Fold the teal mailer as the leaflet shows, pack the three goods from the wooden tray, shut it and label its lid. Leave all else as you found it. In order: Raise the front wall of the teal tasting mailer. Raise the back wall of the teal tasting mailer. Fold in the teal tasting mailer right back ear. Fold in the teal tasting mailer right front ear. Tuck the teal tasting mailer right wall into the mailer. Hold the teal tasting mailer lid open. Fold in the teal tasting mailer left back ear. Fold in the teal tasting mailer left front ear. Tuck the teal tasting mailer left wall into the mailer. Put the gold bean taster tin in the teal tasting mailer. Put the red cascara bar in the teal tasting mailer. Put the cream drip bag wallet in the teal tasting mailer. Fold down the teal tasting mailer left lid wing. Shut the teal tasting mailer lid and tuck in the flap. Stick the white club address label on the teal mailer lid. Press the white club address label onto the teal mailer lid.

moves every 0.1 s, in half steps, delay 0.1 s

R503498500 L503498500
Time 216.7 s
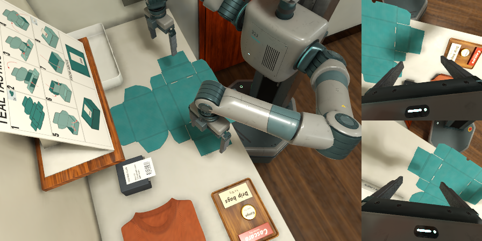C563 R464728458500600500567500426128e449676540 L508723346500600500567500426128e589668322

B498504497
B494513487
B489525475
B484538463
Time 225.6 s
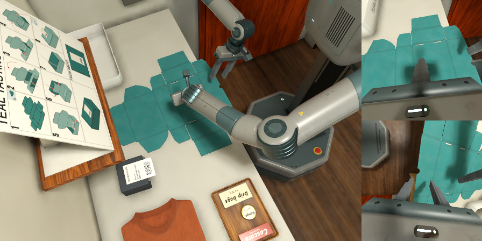C563 R522761437468594487413465464056e503679517 L480761418477579557593500538000e555678326

hold
L503496500
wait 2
R495528496498500509500 L499522504
R488554492493500517500 L496546507
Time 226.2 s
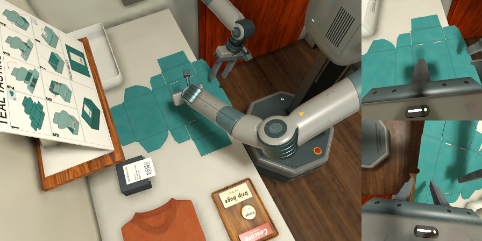C563 R522761437468594487413465464056e503678517 L481761418477579557593500538000e555677325

R482566490491500522500 L498554509
R480554490493500520500 L498544506
R481534491494500513500 L500530503
R483520493 L503524500
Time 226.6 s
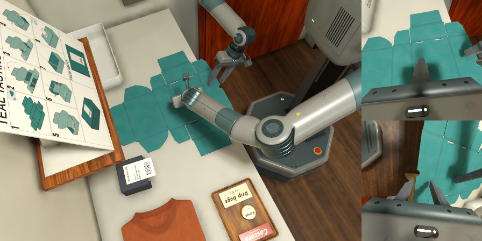C563 R519769436459590484417456466056e505687516 L480768419477579557593500538000e555683328

R487500494498500506500 L504520498
R488484495499500504497e494488498
R491468495499500504500e490478496
R491458495499500502493
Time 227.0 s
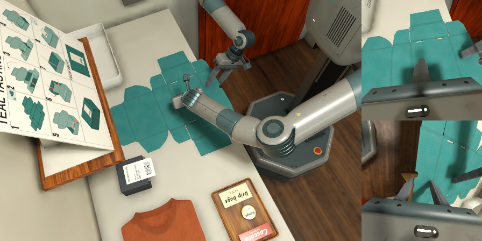C563 R517771435456588482419453467053e506688517 L480769419476578558593500538000e556684329

R491452495
R488448495501500498489
R487452494501500496500
R483456493504500493495
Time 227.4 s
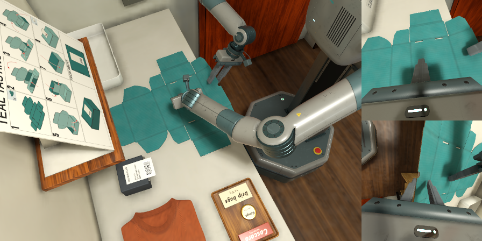C563 R517765435456588482418453467037e504684517 L479769419476578558593501538000e556685329

R477462490502500491500
R471470488502500494500
R469480486501500496500
R469492486
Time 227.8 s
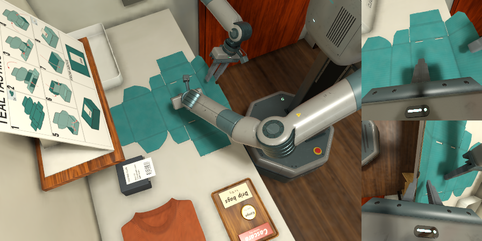C563 R514759434460590484416457466033e502678517 L479769419476578558593501538000e556685329

R481502491
R495508496
R503506500
hold
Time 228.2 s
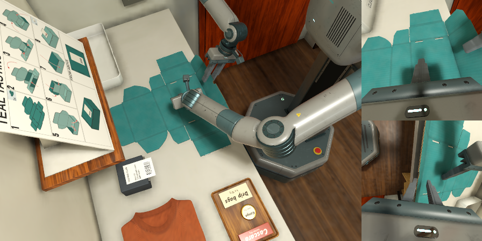C563 R511759432461591484416458466033e502676517 L479769419476578558593501538000e556685329

hold
R500500500500500500467
hold
hold
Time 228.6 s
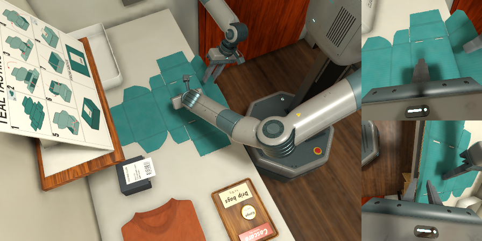C563 R511760432461591484416458466025e502677517 L479769419476578558593501538000e556685329

hold
hold
hold
hold
R490498496511500478500e488462489 L512494465504492490510
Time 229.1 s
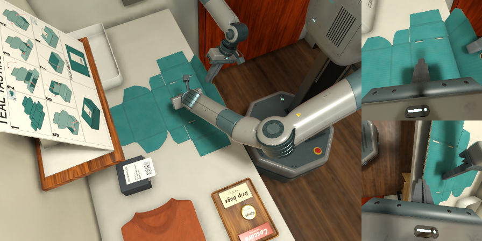C563 R511759432460590484416457466002e502677517 L479769419476578558593501538000e556685329

R477494493521500455500e483442483 L515468431510482482512
R465494488530500433500e484456476 L523446395519466472500
R464496484535502421500e490504462 L525428381532452464500
R465500482533502417500e491530441 L532430382538444456509
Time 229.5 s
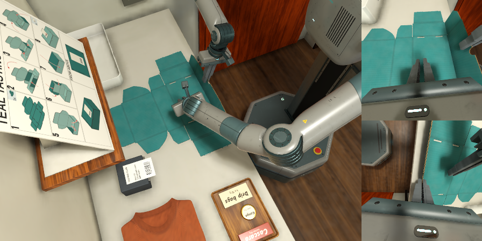C563 R507758431482598494409481462003e501671515 L481764408476577560587489548012e559683322

R469504484530502417500e489538419 L533436393541442453500
R472508483529502422500 L533442401541446453510
R475512486526502427500 L534448416541450453500
R479514487526502435500 L535454427542456452500
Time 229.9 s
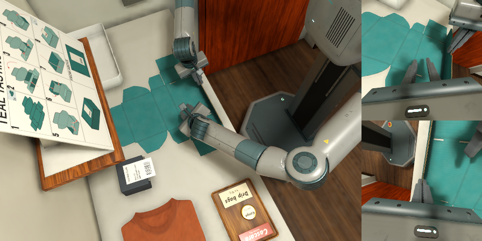C563 R501758429527595513412530463002e499675504 L486754391474568568562458566031e571681305

R482516487523502440500 L534460437544462450509
R488512489517502456500 L536462438550462446500
R497506495 L537460437557460441510
R511490502499500502500 L539462438558460440500
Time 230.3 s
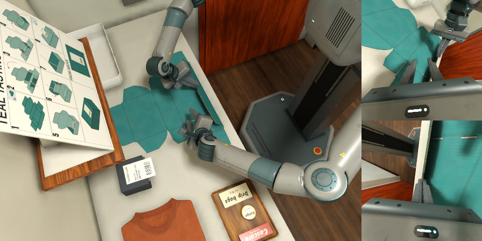C563 R498760427555580523426560470002e499681486 L491748381475557578531428562050e582684296

R529470509489500522500 L538464445556464443500
R539454516484500534500 L534466452551468449510
R547442522480500541500 L530470457545470455500
R554438523476502545500 L526474461541472459500
